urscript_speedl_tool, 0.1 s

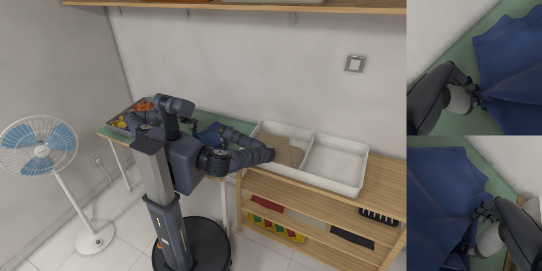R 46 1098 1348, -3 100 3, 34 -2 94, 54, tips 15 13 124, 21 81 125, 4 81 125, -13 82 122, -27 84 109. L -160 1062 1470, 1 100 2, -56 2 -83, 0, tips 15 -36 124, 21 -50 126, 5 -48 125, -13 -47 122, -27 -49 109. Base. Camera 1880, -6 60 80, 100 9 0

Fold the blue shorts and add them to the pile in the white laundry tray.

speedl(in_tool([0.000, 0.000, 0.007, 0.00, 0.00, 0.00]), a=5) # right
rq_move(111) # right
set_thumb([0.000, 0.000, 0.000]) # right
set_index([0.000, 0.000, 0.000]) # right
set_middle([0.000, 0.000, 0.000]) # right
set_ring([0.000, 0.000, 0.000]) # right
set_little([0.000, 0.000, 0.000]) # right
speedl(in_tool([0.000, 0.000, 0.000, 0.00, 0.00, 0.00]), a=5) # left
rq_move(255) # left
set_thumb([0.000, 0.000, 0.000]) # left
set_index([0.000, 0.000, 0.000]) # left
set_middle([0.000, 0.000, 0.000]) # left
set_ring([0.000, 0.000, 0.000]) # left
set_little([0.000, 0.000, 0.000]) # left
set_base([0.000, 0.000, 0.00])
